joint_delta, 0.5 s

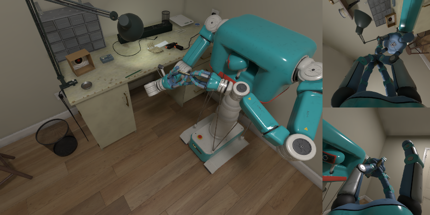R joints 42 6 -6 68 144 -102 47, 423 -82 1014, -54 60 59, 57 78 -27, 0, tips 0 -6 122, 75 0 122, 0 5 122, -75 0 122. L joints 59 40 -60 132 -2 -37 94, 407 -54 1025, 48 -88 3, -36 -23 -91, 9, tips 0 11 123, 8 0 124, 0 -11 124, -7 0 124. Torso joints 356. Camera 881 372 1540, -37 -52 -77, -82 57 1

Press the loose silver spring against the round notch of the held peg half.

R500500500500500500499500t500505497i500500500m500492495r500500500 L500500500500500500500491t500473481i467500469m500537468r535500467
